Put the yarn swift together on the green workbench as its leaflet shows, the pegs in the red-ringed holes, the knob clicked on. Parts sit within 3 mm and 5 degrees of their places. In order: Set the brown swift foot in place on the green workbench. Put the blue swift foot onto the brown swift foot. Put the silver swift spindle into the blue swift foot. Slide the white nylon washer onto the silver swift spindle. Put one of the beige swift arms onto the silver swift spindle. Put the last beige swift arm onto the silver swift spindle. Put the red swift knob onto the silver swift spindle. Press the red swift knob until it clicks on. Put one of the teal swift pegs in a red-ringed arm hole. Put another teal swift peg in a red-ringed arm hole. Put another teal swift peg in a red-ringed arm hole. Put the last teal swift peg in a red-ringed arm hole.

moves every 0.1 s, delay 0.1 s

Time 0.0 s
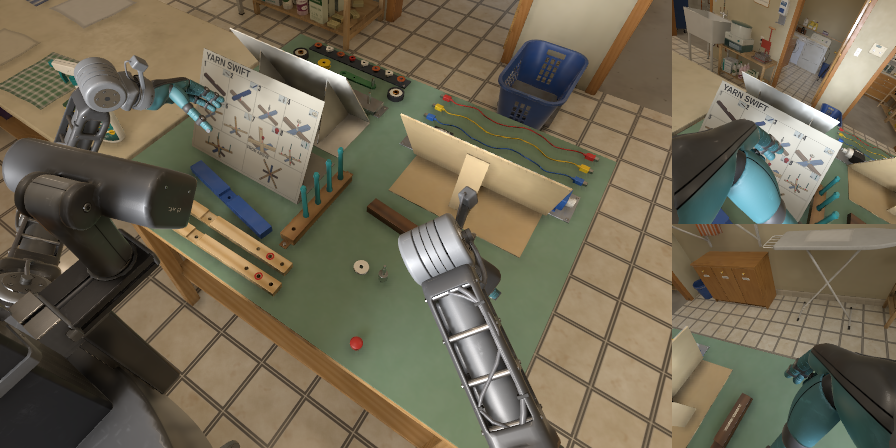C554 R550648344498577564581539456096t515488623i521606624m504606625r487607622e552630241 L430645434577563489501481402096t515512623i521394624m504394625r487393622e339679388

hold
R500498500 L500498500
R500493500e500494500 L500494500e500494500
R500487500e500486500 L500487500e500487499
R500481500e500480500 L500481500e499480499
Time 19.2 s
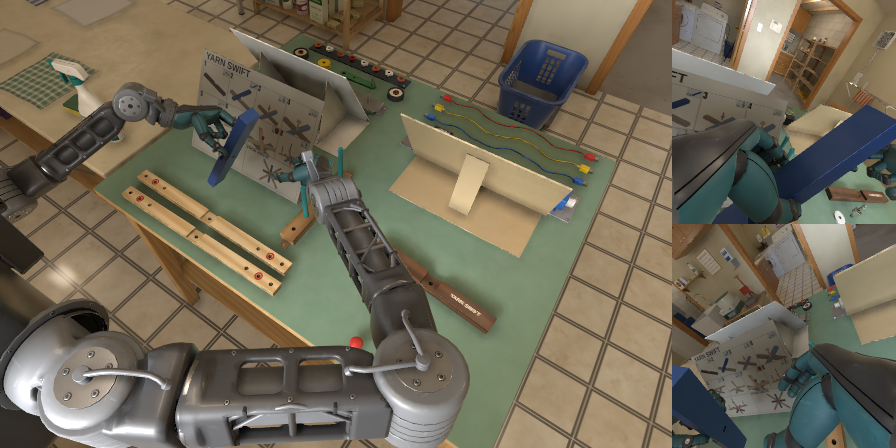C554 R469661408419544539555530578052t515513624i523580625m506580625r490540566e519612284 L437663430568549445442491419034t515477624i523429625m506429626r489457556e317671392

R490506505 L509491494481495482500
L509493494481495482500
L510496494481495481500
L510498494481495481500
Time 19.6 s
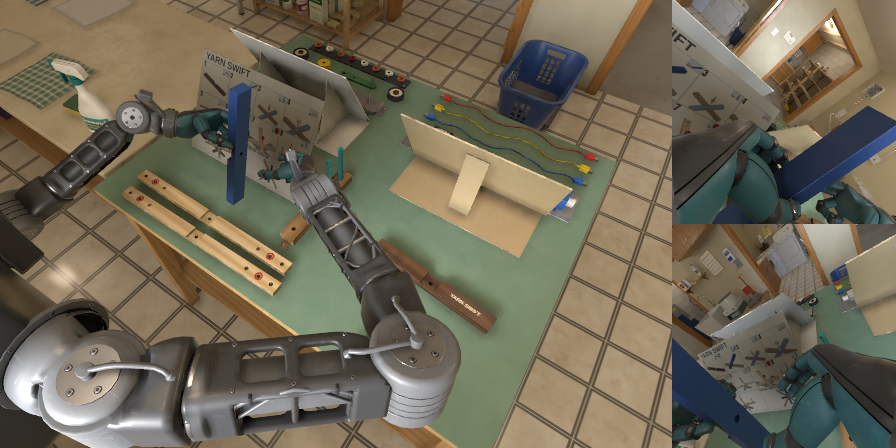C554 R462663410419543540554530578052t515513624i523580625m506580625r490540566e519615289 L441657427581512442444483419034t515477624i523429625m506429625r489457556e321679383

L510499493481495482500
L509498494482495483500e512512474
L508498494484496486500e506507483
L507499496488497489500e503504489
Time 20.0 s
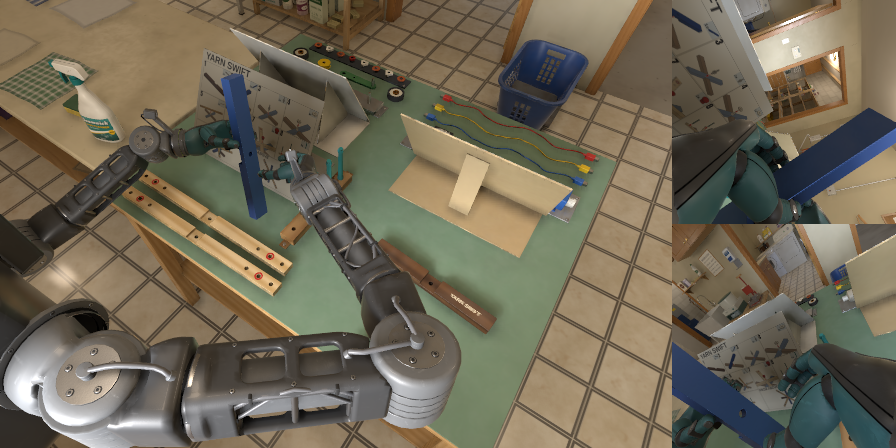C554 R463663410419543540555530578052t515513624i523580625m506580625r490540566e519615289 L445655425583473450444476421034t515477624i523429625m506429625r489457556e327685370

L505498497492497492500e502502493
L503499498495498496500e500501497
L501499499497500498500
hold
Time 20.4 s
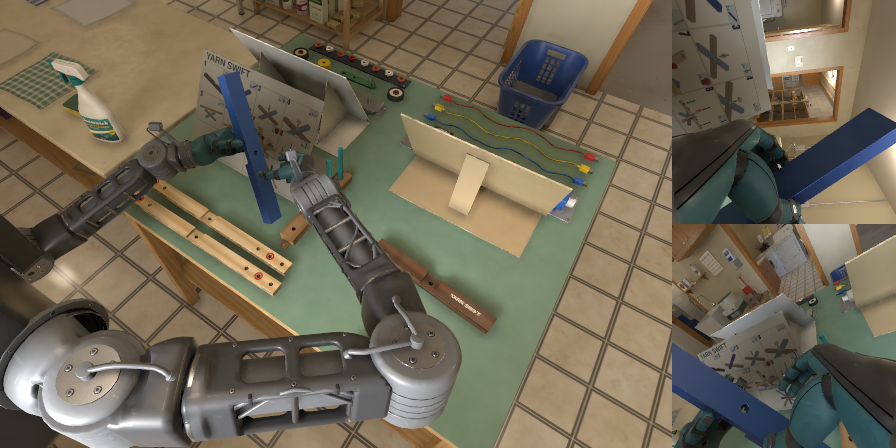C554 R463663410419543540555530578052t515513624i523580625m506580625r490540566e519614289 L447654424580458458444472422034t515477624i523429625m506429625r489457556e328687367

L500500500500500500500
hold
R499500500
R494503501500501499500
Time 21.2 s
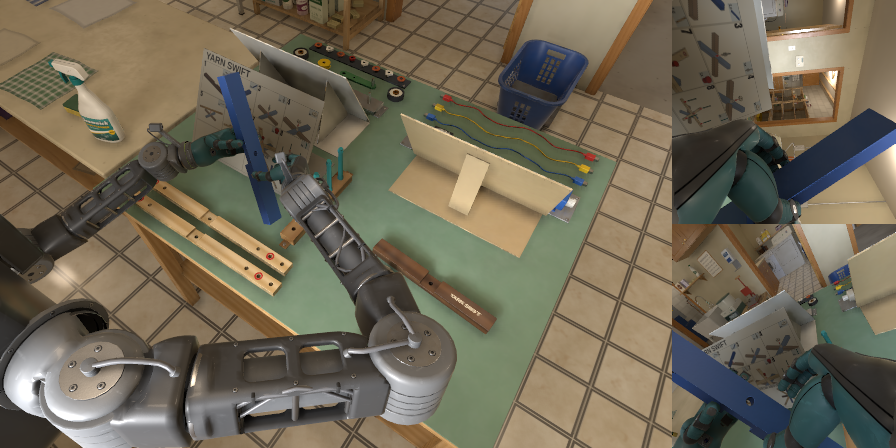C554 R458665412421544542557528577052t515513624i523580625m506580625r490540566e518619291 L447654424580457458444471422034t515477624i523429625m506429625r489457556e328687366

R490505506t500505500i500495500m500495500
R496503503t500504500i500495500m500495500 L501499500
Rt500504500i500495500m500495500 Lt503466488m500518493
Rt500504500i500495500m500495500
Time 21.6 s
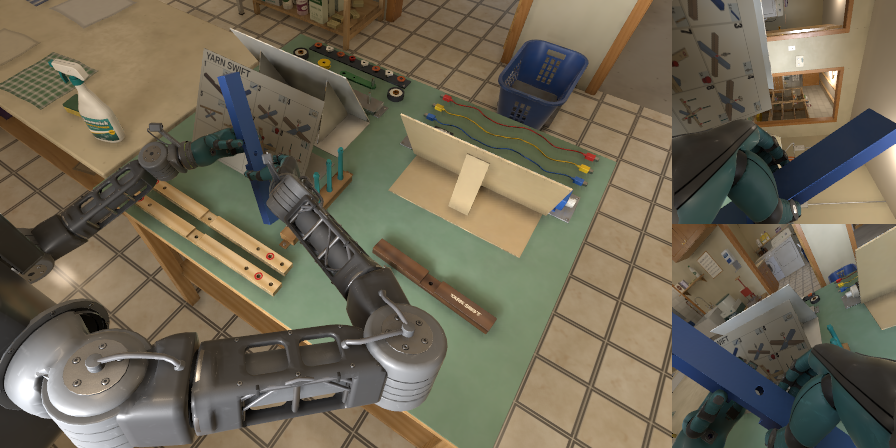C554 R453668414421544543558528577041t515518624i523574625m506574625r490540566e517622295 L447654424580457458444472422034t515477624i523429625m506429625r489457556e328687366

Rt500501500i501500500m501500500
Rt501512498i500494499m500494498r500500499
Rt502526493i499488497m500488496r500500497
Rt503535488i498482495m499482493
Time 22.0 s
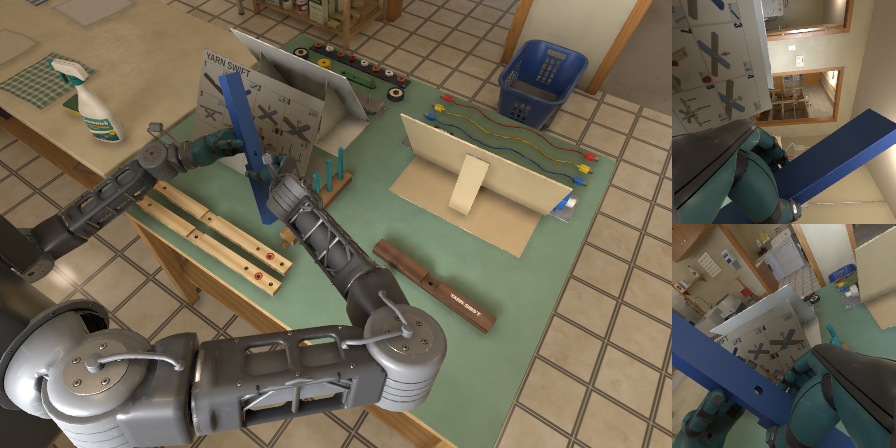C554 R453668414421544543558528577036t515521624i524572626m507572625r490540565e517623295 L447654424580457458444471422034t515478624i523429625m506429625r489457556e328687367

Ri498482495r500500497
Rt504534488i498480495m499481493r500500497 L500500500t502473492i499514497m500513495
Lt500491498i500505499m500505499
Rr500500497 Lt500501500i500499500m500499500
Rr500501497 Lt500503500i500497500m500497500
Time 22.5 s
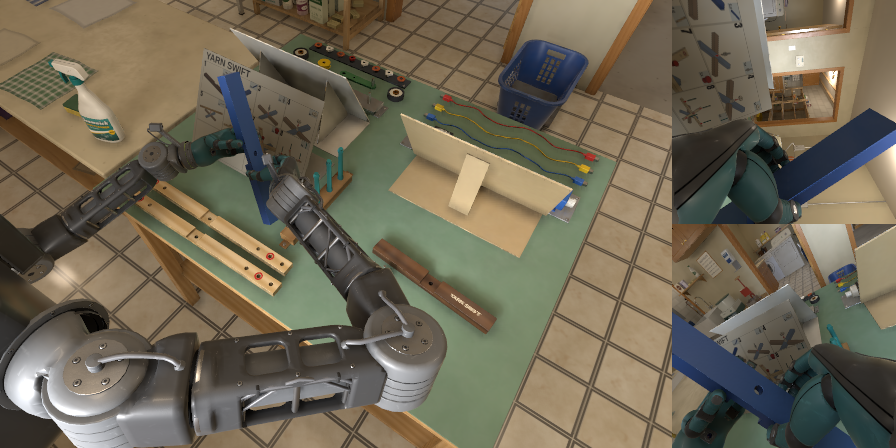C554 R453668414421544543558528577034t515522624i524571626m507571625r490540561e517623295 L447654424580457458444471422035t515479624i524429626m506429625r489457556e328687366

Lt500504500i500495500m500495500
Lt500510500i500489500m500489500r500502504
Rr500501498 Lt500508500i500493500m500493500r501503506
Lt500504500i500496500r501503507
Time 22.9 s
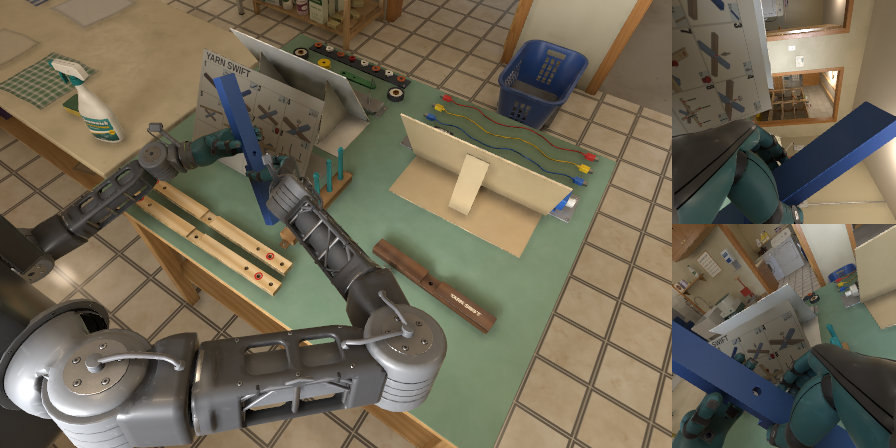C554 R453668414421544543558528577034t515522624i524571626m507571625r490541558e517623295 L447654424580457458444471422050t514486625i524421626m506421626r489458558e328687366

L499501501i500501500m500501500r501501506
Rr500501499 L493504504t501498500m500501500r500500504
R501499500 L485507507r500499503
R506502497498503500500 L473512511502499502500
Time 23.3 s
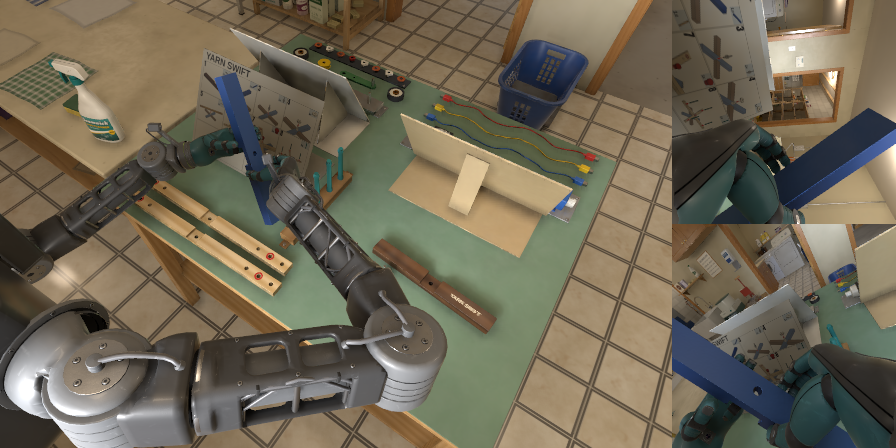C554 R453668414421544543558528577034t515522624i524571626m507571625r490542556e517623295 L445655425580456459444471422053t515487625i524420626m506420625r490460565e328687366

R514505492495506499500 L460514515503498505500
R526509485491511497500 L447512515505497509500
R538513480488516495500 L440508513508495513500
R545516476485518494500e503491479 L437506512510494516500
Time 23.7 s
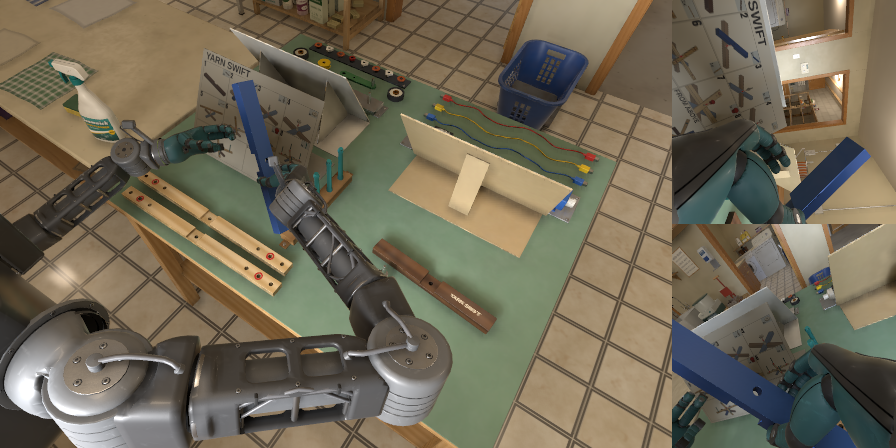C554 R462671409429551548568533566034t515522624i524571626m507571625r490543556e518622291 L426661431586467460450471418052t515487625i524420626m506420625r490460566e315686365

R548517475484519494500e502489483 L436505511510493517500e435473500
R549516475484520494500e501493486 L436504511510493517500
R549518475483521494500e501495490 L436504511510494517500
R549517475483521494500e501495493 L437505511510494517500
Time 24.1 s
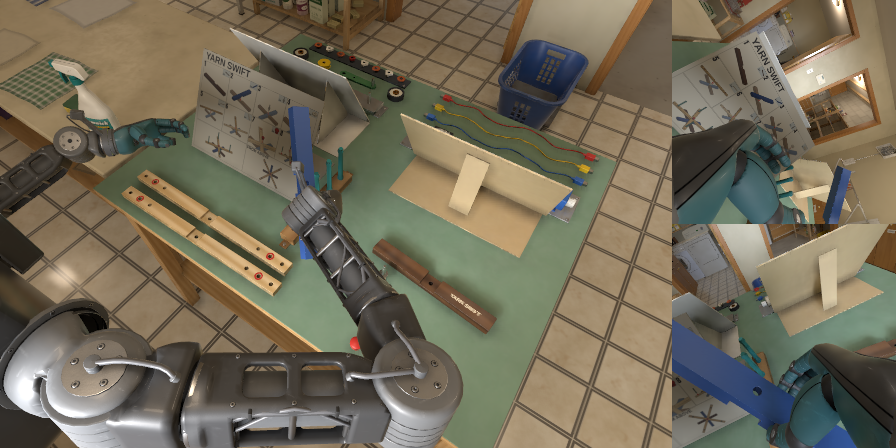C554 R483679399449569552586538535034t515522624i524571626m507571625r490543556e519619282 L399664436594497467467473410052t515487625i524420626m506420625r490460566e287675364

R550517476483520494500e500497499 L437505511510493516500
R550518476483520494500e500499502 L437505510510493516500
R550518476483520494500e500500505 L437505510510494517500
R550517476483520494500t505535487i497481494m499483494e500498509 L437505511510494517500
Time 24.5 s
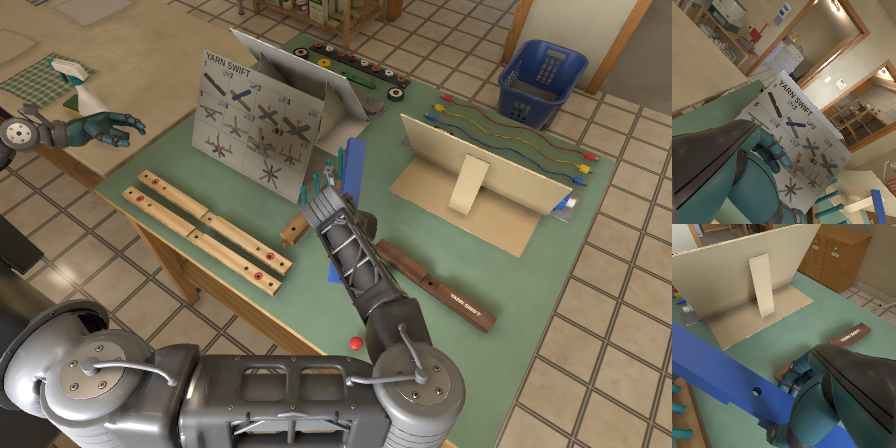C554 R503686389468583546594535502034t515522624i524571626m507571625r490543556e519617281 L375667440595521476481480404052t515487625i524420626m506420625r490460566e268662357

R550517477483520493500 L437506511510493517500
R550518477483521493500 L438507511509493516500
R550519477483521493500 L440506510509494516500
R550518477484520493500 L448505509508494514500
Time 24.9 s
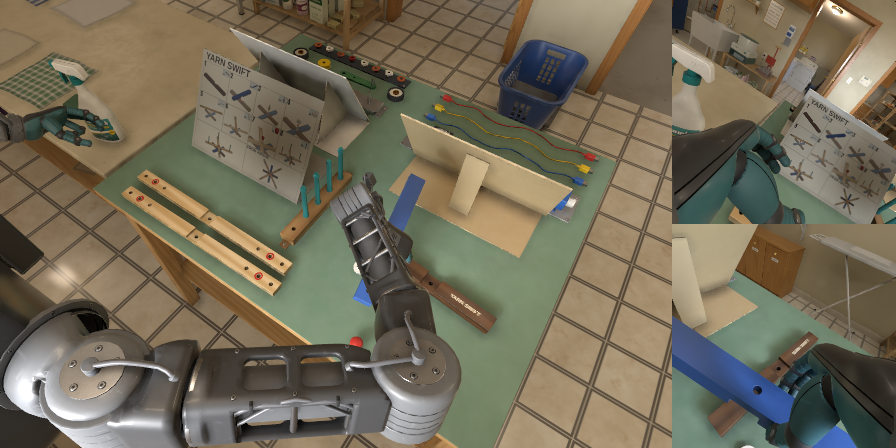C554 R528696377489596528590521462034t516522624i523571626m506571625r490543556e519618285 L344670446586550492496492400052t515487625i524420626m506420625r490460566e261654346

R549519478484519493500e496507524 L459505507507495511500
R542526481486517494500e495508528 L472504505505497508500
R532532487490513496500 L483502503503498505500
R518534493494507497500 L492501501
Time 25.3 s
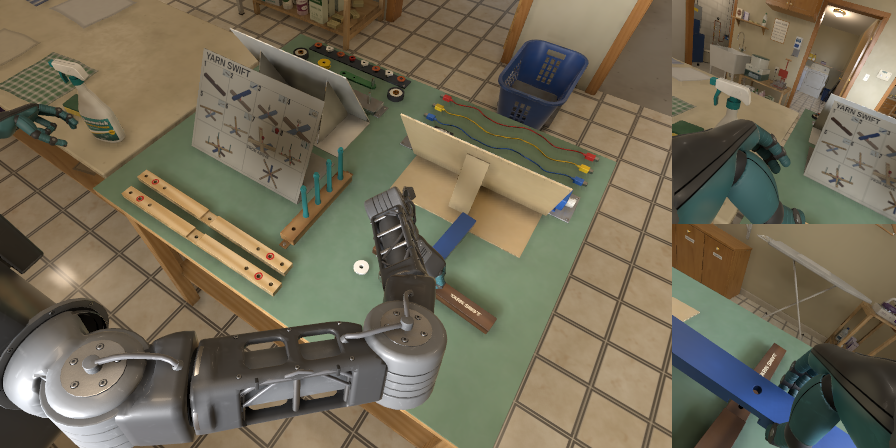C554 R547706367502600507578503437034t516522624i523571626m506571625r490543556e517621295 L328673449578563502502501400052t515487625i524420626m506420625r490460566e260653338

R506530497
R500518500
Rt502535487
hold
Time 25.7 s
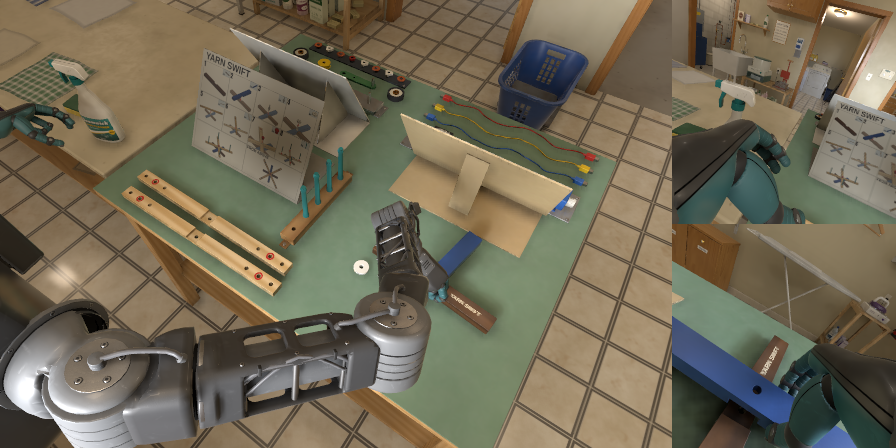C554 R550717366504600503575499434034t517522624i523571626m506571625r490543556e515627301 L327673449577564503503502400052t515487625i524420626m506420625r490460566e260653338

hold
hold
hold
R501498500
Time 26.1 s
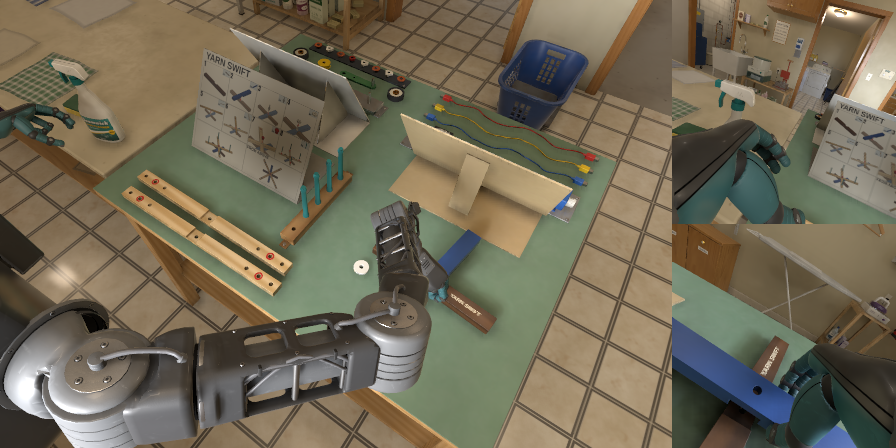C554 R550717366504600504575499434034t516522624i523571626m506571625r490543556e515627301 L327673449577563503503502400052t515487625i524420626m506420625r490460566e260653338

hold
hold
hold
R500501500
R500504501501499500500
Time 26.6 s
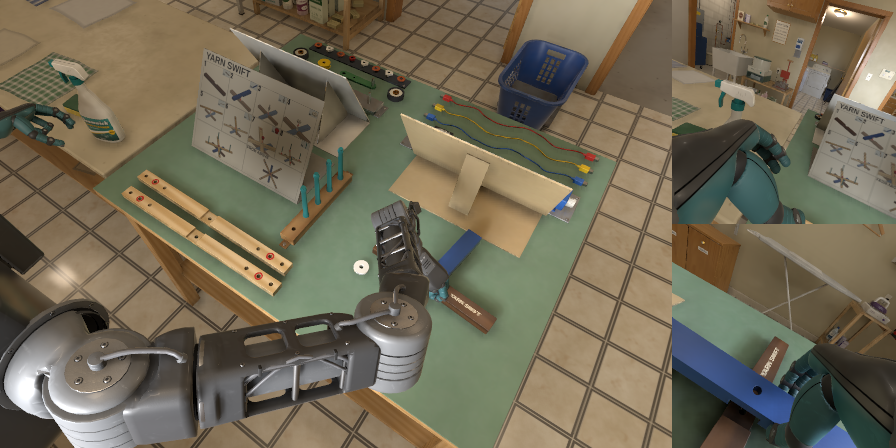C554 R550716366504600504575499434034t516522624i523571626m506571625r490543556e515627301 L327673449577563503503502400052t515487625i524420626m506420625r490460566e260653338

R499509501501498500500
R498511501501497500500
R499510501t502535487
R500506501501498499500
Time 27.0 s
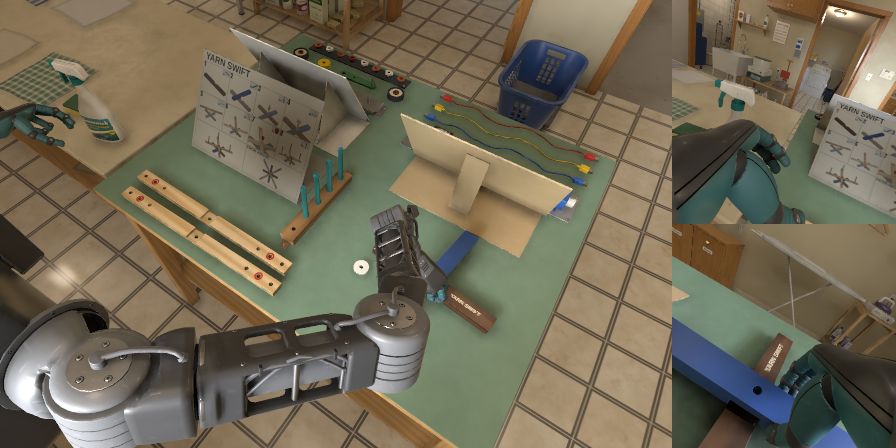C554 R549720366504600505577500436034t516522624i523571626m506571625r490543556e515628301 L327673449577563503503502400052t515487625i524420626m506420625r490460566e260653338

R500503500
hold
hold
hold
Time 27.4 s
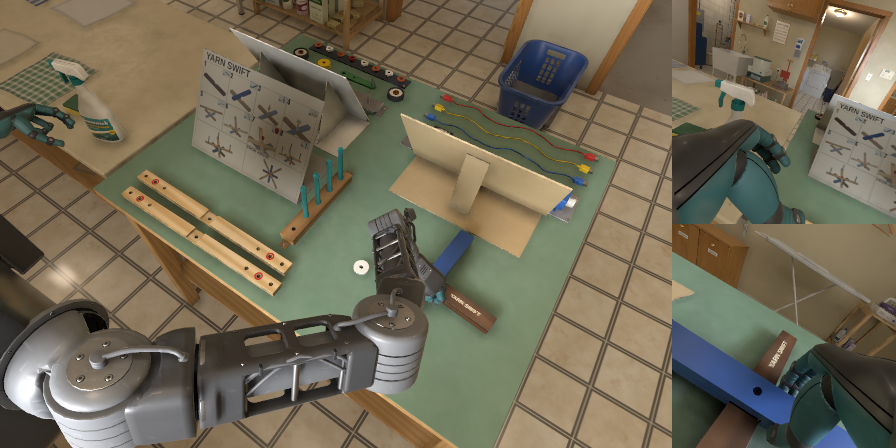C554 R549722367504600505578500438034t515522624i523571626m506571625r490543556e514629302 L327673449577563503503502400052t515487625i524420626m506420625r490460566e260653338

R500499500500501500500
hold
R501501501500501500500
R501504501500502500500
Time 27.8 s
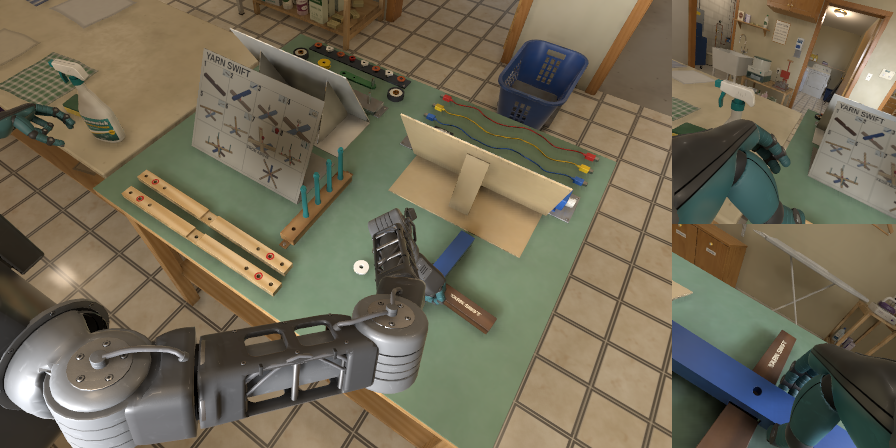C554 R549722367504600505577500437034t515522624i523571626m506571625r490543556e514629302 L327673449577563503503502400052t515487625i524420626m506420625r490460566e260653338

R500507500
R500508500500500500500
R501507500
R500505501
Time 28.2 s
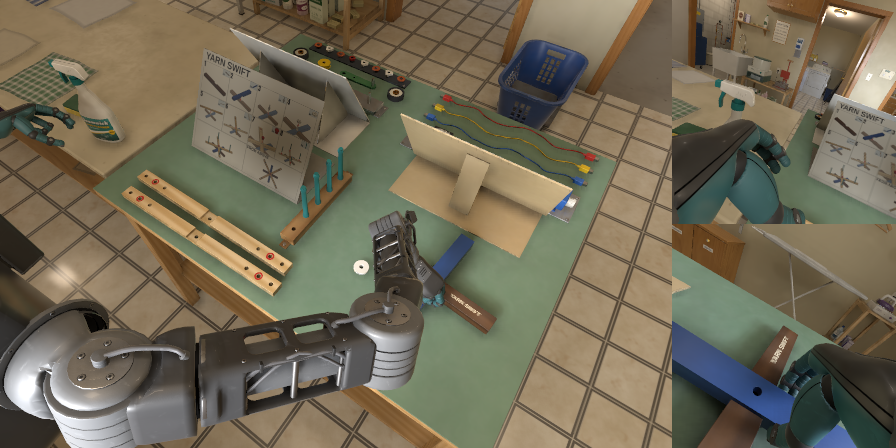C554 R550725367504600505577500436034t515522624i523571626m506571625r490543556e513631303 L327673449577563503503502400052t515487625i524420626m506420625r490460566e260653338

hold
R500501500
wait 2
Rt501518496i500490498m500491498
Rt500501500i500500501m500499500
Rt500498500i500502500m500502500
Rt500496500i499504500m500504500
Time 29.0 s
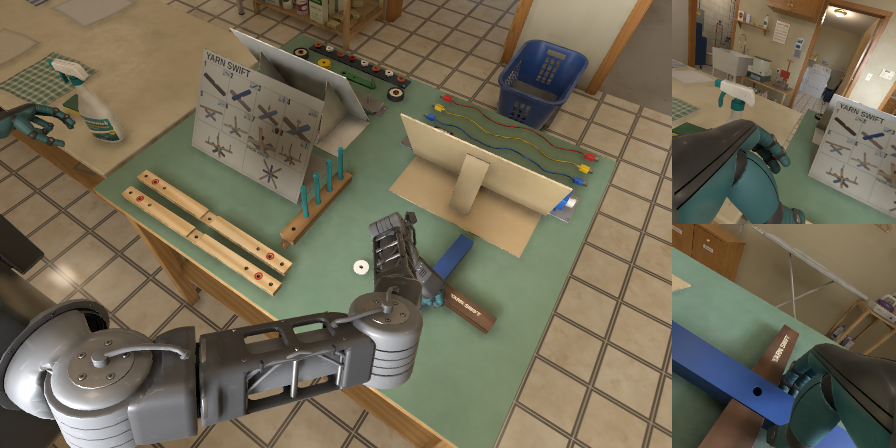C554 R550726367504600505577500436036t514520625i523572626m506571625r490543556e513632304 L327673449577563503503502400052t515487625i524420626m506420625r490460566e260653338

Rt500490499i500510499m500510499r500499502
Ri500510500m500511500r500499505
Rt501495500i501505500m500505500r500499505
Rt501500500r500499505
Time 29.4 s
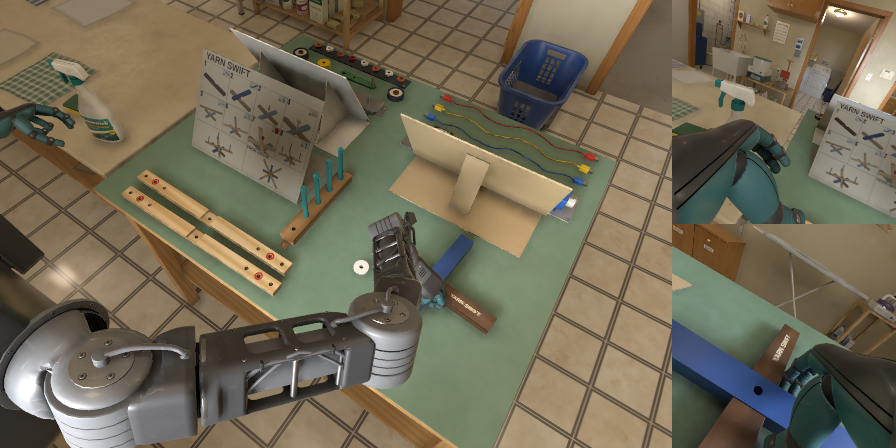C554 R550726367504600505577500436053t514513624i523580626m506580625r490542558e513632304 L327673449577563503503502400052t515487625i524420626m506420625r490460566e260653338

R500496500r500499505
R500489499t500502500r500499505
R499480499501499500500e506487492
R497473499502497500500
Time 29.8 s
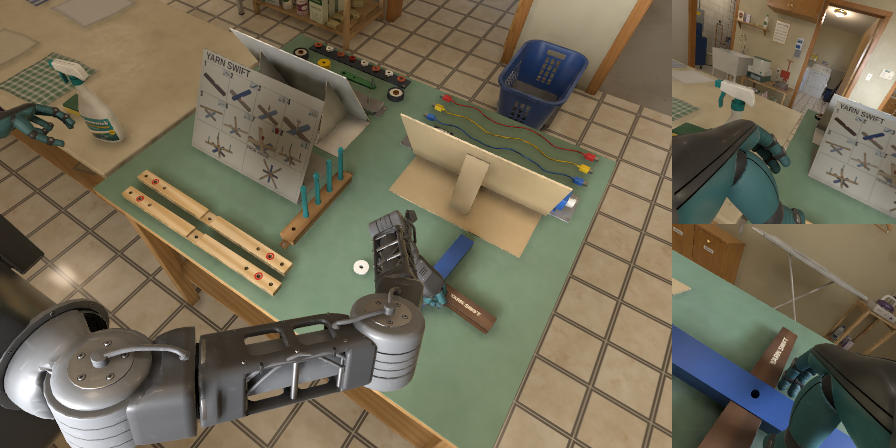C554 R549723366504600505577500436053t515513624i524581626m506581625r490541565e514631303 L327673449577563503503502400052t515487625i524420626m506420625r490460566e260653338

R496475499505492500500
R493485498509486500500
R491494498512481501500t500505500i500495499m500495500
R490498499513478501500
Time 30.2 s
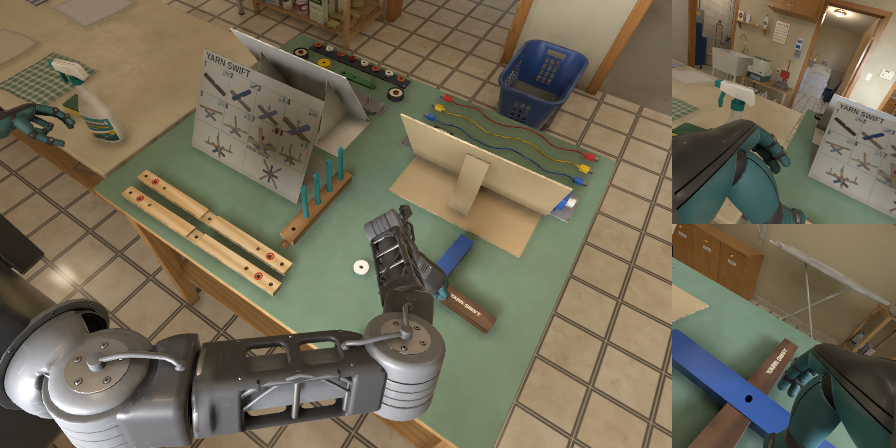C554 R547714366503599516586506449052t515513624i524581626m506581625r490540566e517624293 L327673449577563503503502400052t515487625i524420626m506420625r490460566e260653338

R490500500514478500500i500495500m500495500
R490501500515478500500t500504500i500496500m500496500
R490501499515477501500t500507499m500496499r500500499
R491500499515477501500t500502500i500498500m500499500r500499500
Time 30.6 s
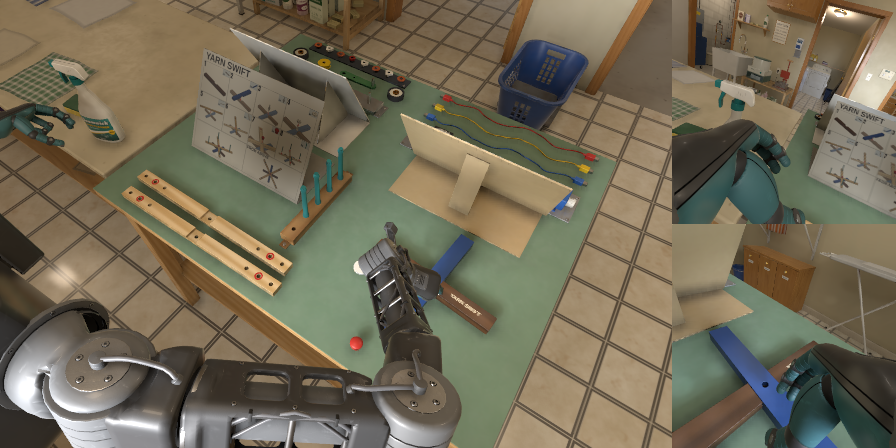C554 R543714367495594533597513478042t515518624i524575625m506575625r490540566e518622277 L327673449577563503503502400052t515487625i524420626m506420625r490460566e260653338

R491500500515477500500t500508499i499495499m500496499r500500499
R491501500515477500500t500498501i500500501m500501501r500500501
R491501500515477500500i500501500
R492501500515477500500
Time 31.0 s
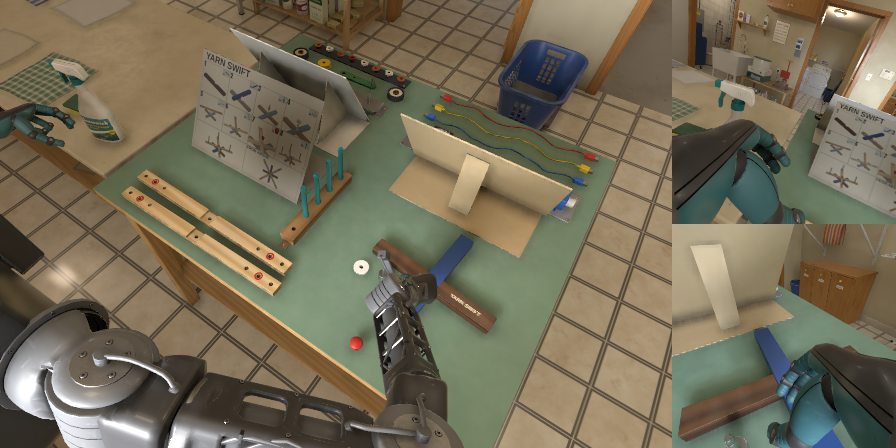C554 R538714368479584550597513519033t515523624i523572625m506572625r490540566e517621264 L327673449577563503503502400052t515487625i524420626m506420625r490460566e260653338

R493501500512480501500
R495501500508486501500
R497500501507491500500
R498501501506492500500
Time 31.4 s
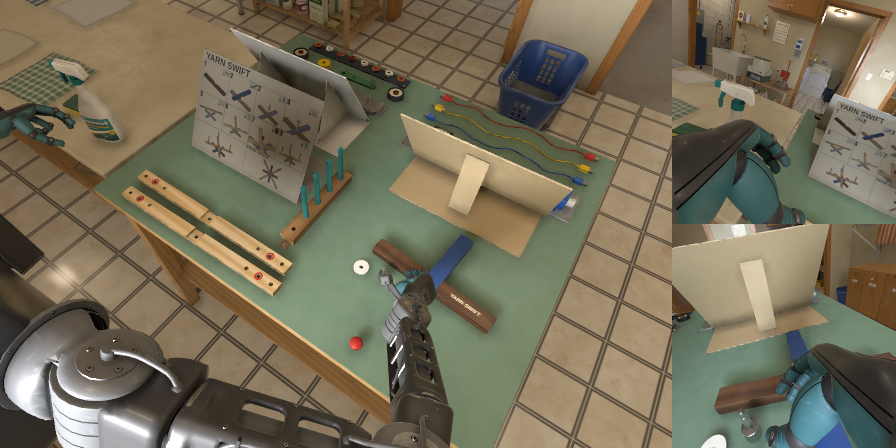C554 R535713369465575556589508545038t515521625i524573625m506574626r490540566e516621260 L327673449577563503503502400052t515487625i524420626m506420625r490460566e260653338

R497501500505492501500
R497500501505492501500
R497501501504493500500
R497501501504494500500
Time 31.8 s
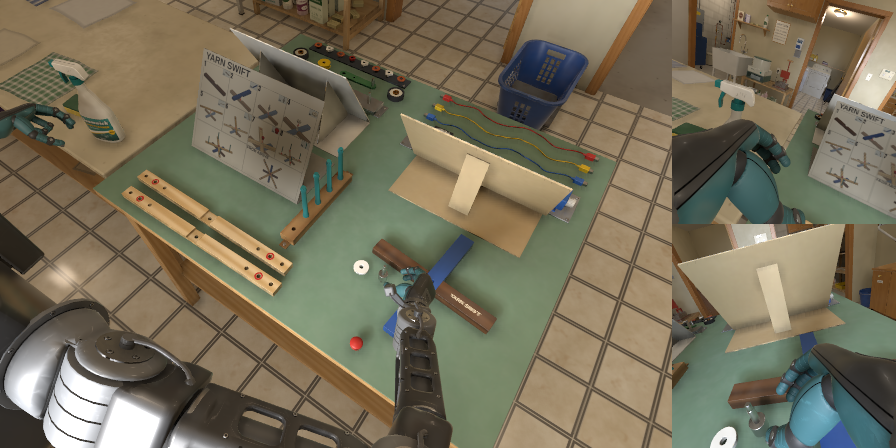C554 R533713369457571557583505556038t515521625i524574625m506574626r490540566e514626257 L327673449577563503503502400052t515487625i524420626m506420625r490460566e260653338

R498500502504494500500e493517493
R499500500504494500500
R499500500503495500500
R500499500503497500500
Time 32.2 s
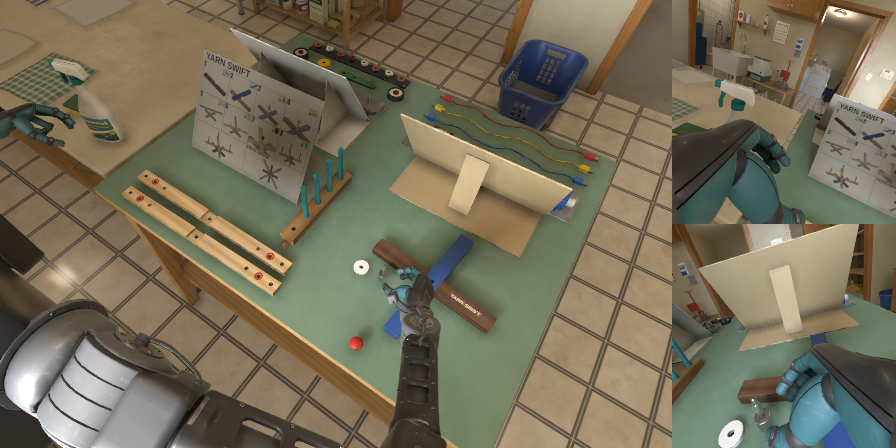C554 R532714369452567556577501564038t515521625i524574625m506574626r490540566e511633255 L327673449577563503503502400052t515487625i524420626m506420625r490460566e260653338

hold
hold
hold
hold
R497505505
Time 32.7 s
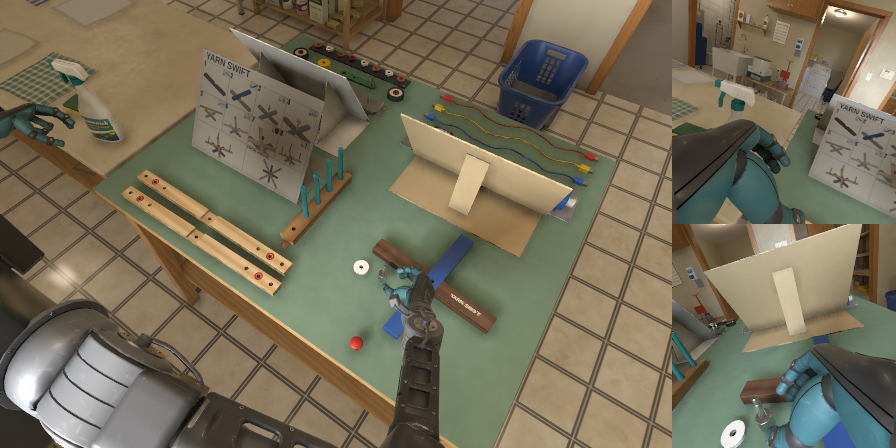C554 R532713369451566557576500565038t515521625i524574625m506574626r490540566e510635254 L327673449577563503503502400052t515487625i524420626m506420625r490460566e260653338

R495510510500500499500
R492513514
R490515514t500506500i500496500m500494500
R491513511
